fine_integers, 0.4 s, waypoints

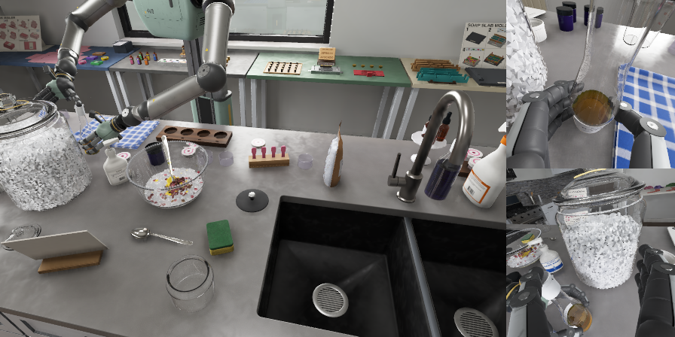R 571 -177 1119, 73 62 -27, 63 -77 -8, 126, tips 0 -78 143, 23 74 146, 0 74 147, -23 74 147. L 537 -136 959, 44 -77 -46, -87 -50 2, 42, tips 0 32 145, 23 -19 145, 0 -27 145, -23 -30 145. Base. Camera 1113 936 1597, -69 -38 -62, -47 88 -3
57077,-17728,111892,-20900,-6730,-15302,12610,0,-7849,14342,2303,7402,14645,0,7414,14679,-2303,7409,14671,53733,-13642,95921,20043,-11459,12053,4167,0,3234,14454,2303,-1930,14498,0,-2703,14526,-2303,-3001,14527,0,0,0

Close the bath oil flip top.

56931,-18150,112445,-21347,-7748,-15550,12610,0,-7002,14717,2303,7366,14659,0,7356,14670,-2303,7374,14685,53962,-13732,95485,20113,-11421,11933,2691,0,207,13375,2303,-1248,14267,0,-937,14023,-2303,-1260,14062,23,-14,-3
